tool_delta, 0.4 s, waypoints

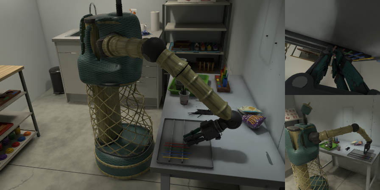R 205 728 939, -81 58 14, -17 0 -99, 11. Base. Camera 778, -2 45 89, 100 4 0

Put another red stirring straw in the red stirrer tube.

R504500505500500500500 B500500500
